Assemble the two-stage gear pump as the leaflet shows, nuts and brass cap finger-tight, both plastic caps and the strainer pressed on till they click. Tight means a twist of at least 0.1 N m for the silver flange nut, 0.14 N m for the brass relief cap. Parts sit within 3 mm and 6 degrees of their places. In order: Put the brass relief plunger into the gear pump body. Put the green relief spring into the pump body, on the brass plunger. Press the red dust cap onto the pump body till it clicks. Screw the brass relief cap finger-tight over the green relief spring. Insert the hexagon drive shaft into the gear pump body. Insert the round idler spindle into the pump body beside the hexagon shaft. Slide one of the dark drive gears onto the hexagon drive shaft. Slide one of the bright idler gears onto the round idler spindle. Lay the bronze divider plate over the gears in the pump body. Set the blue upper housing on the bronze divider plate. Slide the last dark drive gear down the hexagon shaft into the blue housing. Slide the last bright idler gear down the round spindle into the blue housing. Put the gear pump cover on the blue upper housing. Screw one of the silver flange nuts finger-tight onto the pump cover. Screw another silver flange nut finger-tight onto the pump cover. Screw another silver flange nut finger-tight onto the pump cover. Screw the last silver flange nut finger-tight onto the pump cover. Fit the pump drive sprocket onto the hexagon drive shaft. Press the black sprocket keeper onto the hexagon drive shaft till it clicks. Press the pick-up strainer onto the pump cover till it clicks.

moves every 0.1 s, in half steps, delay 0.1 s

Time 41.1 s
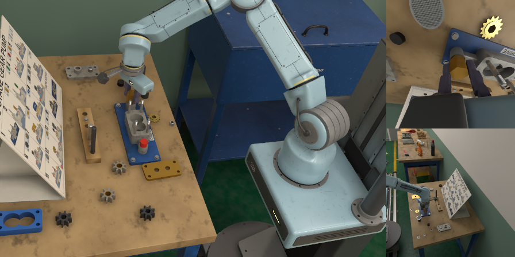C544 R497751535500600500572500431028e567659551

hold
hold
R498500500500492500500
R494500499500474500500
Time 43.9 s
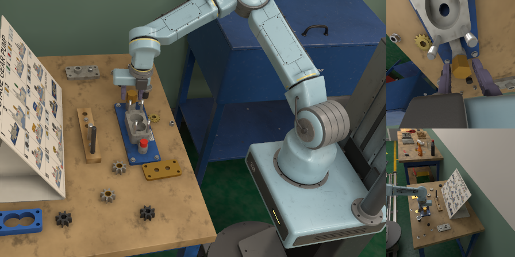C544 R504750534501600501403501475038e573669564

R491500513500406500500
R489500511500406500500
R487500507500410500500
R488500499500430500500
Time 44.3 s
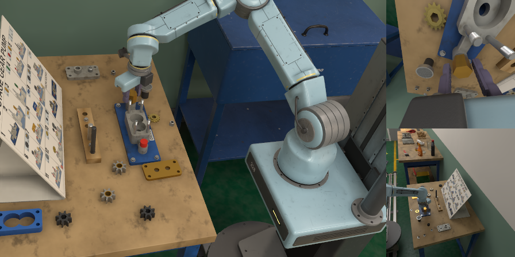C544 R503750537500600501442501418038e573670565

R491500493500454500462
R496502496498478500500
hold
R500500500500500500500
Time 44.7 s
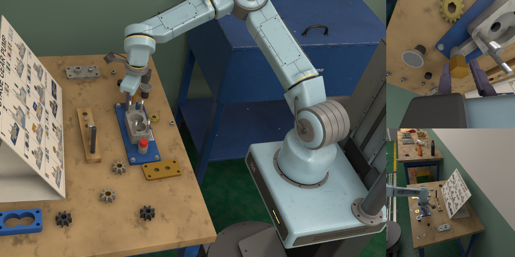C544 R501751536500600501477501403028e572671564

hold
hold
R502500500500510500500
R504500498500538500500e504504504
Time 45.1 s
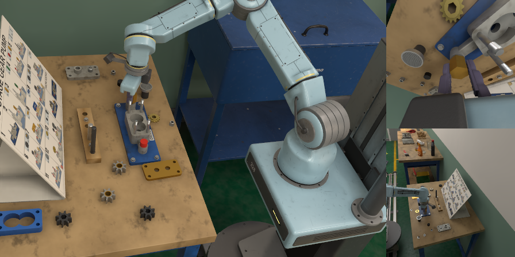C544 R501751536500600501477501403028e572671564

R508500497500568500500
R509500495500586500500
R509500493500592500500
R507500493500594500500
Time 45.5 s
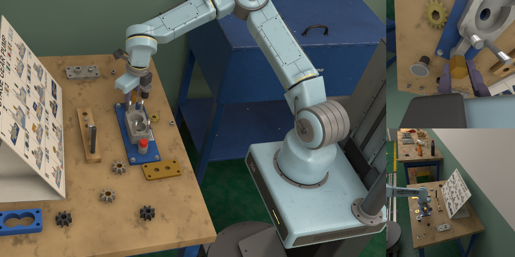C544 R502751535500600501438501422028e573671565

R505500490500596500500
R503500490500594500500
R501500488500594500500
R499500488500596500500e496500498
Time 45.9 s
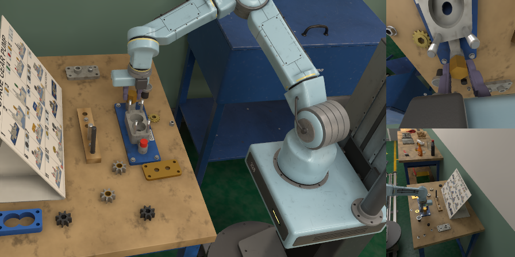C544 R503751533500600501402501481028e573669564

R497500490500596500500
R495500489500594500500
R493500491500596500500
R493500491500600500500
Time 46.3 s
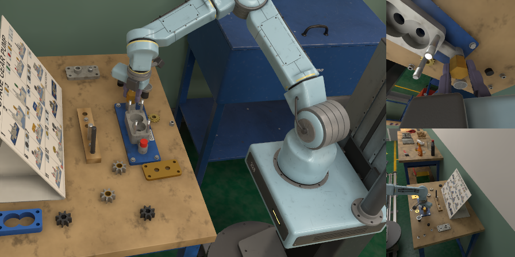C544 R503751531501600501413500550028e571669563

R491500493500600500500
R488500495500600500500
R488500497500600500500
R488500499500602500500
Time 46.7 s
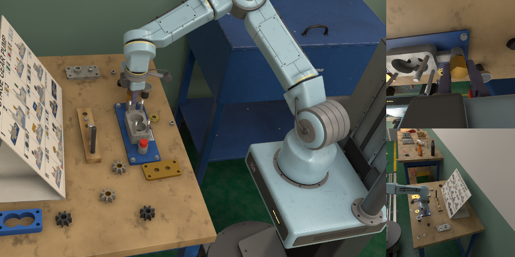C544 R501751529501600500471500596028e569668561

R488500503500604500500e492504495
R487500505500602500500e494506497
R489500507500602500500
R489500509500604500500
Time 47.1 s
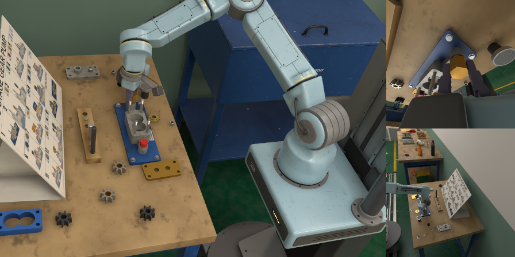C544 R498751530501600500545500589028e568669559

R491500511500604500500
R493500511500604500500
R497500514500604500500
R499500514500604500500
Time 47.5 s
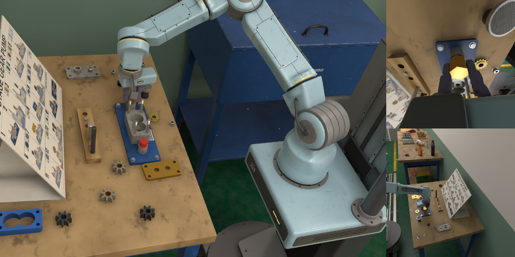C544 R497751531500600500595500532028e567668558

R501500514500604500500
R503500512500596500500
R503500510500584500500
R503500506500560500500
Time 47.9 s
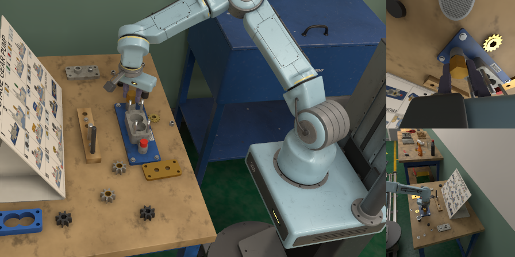C544 R497751534500600500591500458028e568666557

R504500504500536500500
R502500502500518500500
hold
hold
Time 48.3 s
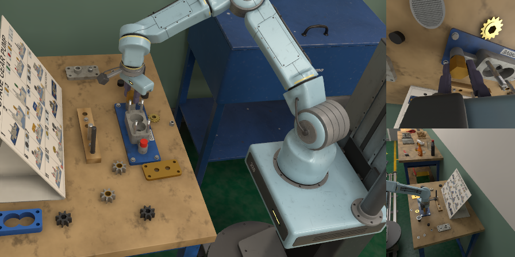C544 R497751535500600500573500431028e568665557

R500500500500500500510
hold
hold
R500500500
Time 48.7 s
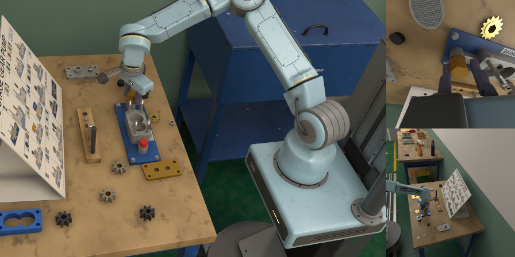C544 R497751535500600500572500431038e568665557

R500500500500494500500
R494500501500476500500
R490500499500452500500e495518510
R491500493500426500500e493524511
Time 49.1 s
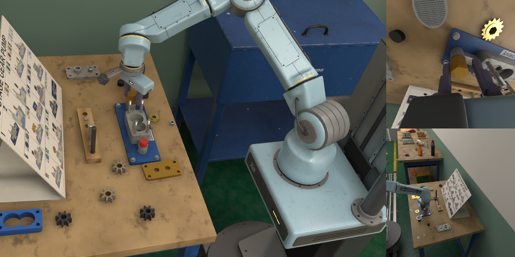C544 R497751535500600500577500437038e568666557

R493500487500406500500e493518507
R496500484500398500500
R500502482500396500500
R504500482500396500500
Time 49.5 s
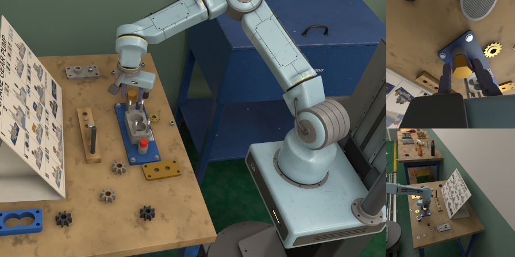C544 R495751533500600500600500496038e567669559

R507498485500396500500
R509500487500396500500
R511502489500396500500
R515500491500396500500
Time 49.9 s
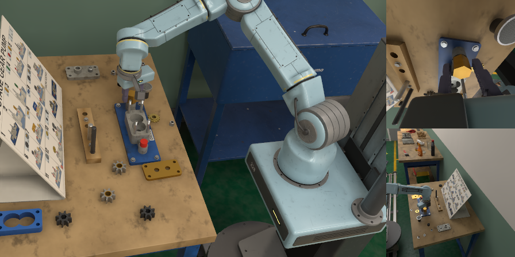C544 R497751530501600500574500568038e566670559

R517500494500396500500
R516500497500396500500
R516500499500396500500
R516498503500398500500
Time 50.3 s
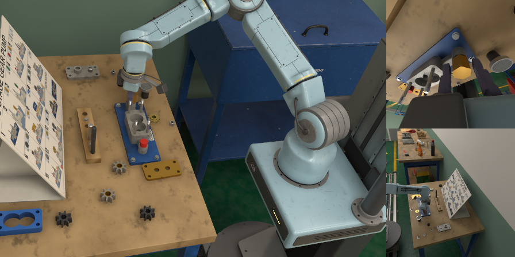C544 R500751528501600500504500600038e568670560

R515498507500398500500
R513500507500400500500
R511500511500402502500
R509500513500402500500
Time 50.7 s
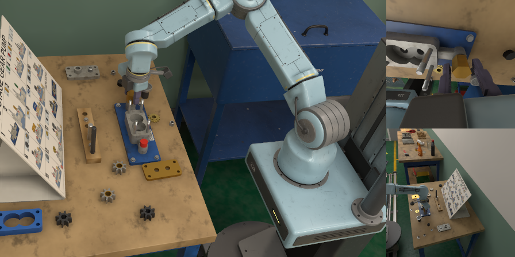C544 R503751529501600501434500575038e570669562

R507500515500402500500
R503502514500404500500
R503500516500406500500
R499500516500406500500e507510511
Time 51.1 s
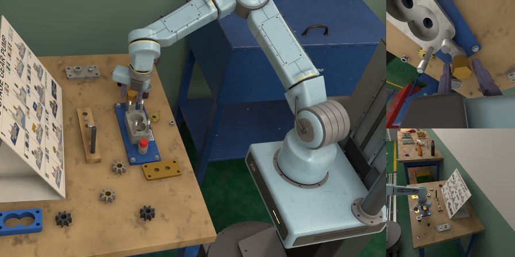C544 R504751532501600501401501512038e573669564

R495500514500404500500
R493502513500404500500
R491500511500404500500
R489500511498406500500
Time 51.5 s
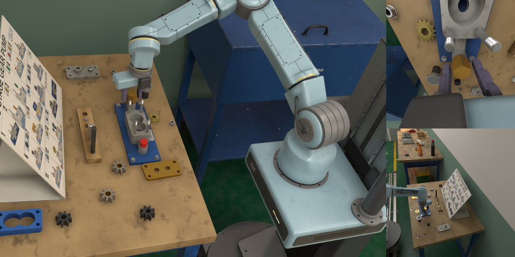C544 R504751535500600501417501444038e573671565

R487500507498410500500
R488500501500430500500
R490500495502452500462
R496500496500474500500
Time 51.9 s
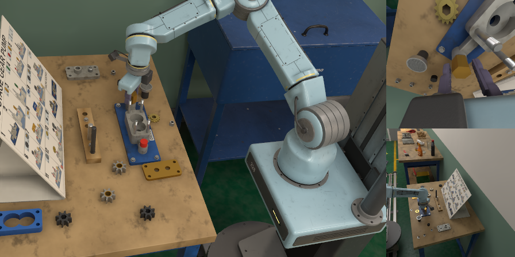C544 R501751537500600501466500406038e573672565

hold
R500500500500500500500
hold
hold
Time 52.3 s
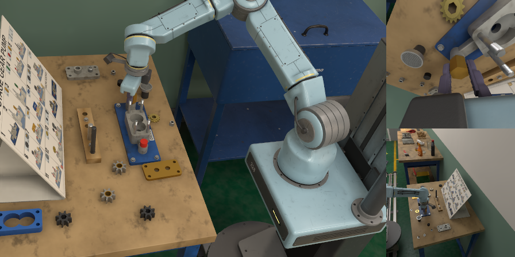C544 R501751536500600501477501403028e572672565

R500500500500508500500
R504500498500536500500
R508500497500566500500
R509500495500584500500
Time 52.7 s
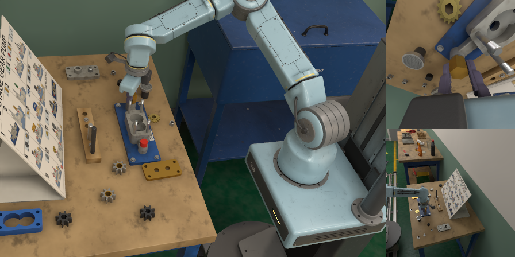C544 R501751536500600501466501406028e572672565

R509500495500592500500e504500502
R507500493500594500500
R505500490500596500500
R503500490500596500500
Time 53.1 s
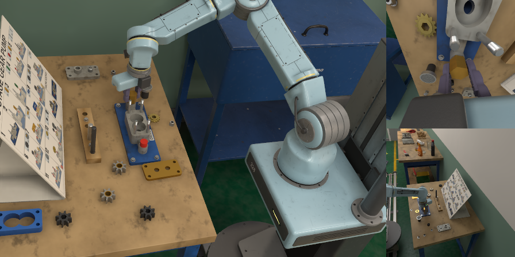C544 R503751535500600501416501446028e573671565

R501500490500594500500
R499500490500596500500
R497500490500596500500
R495500489500596500500
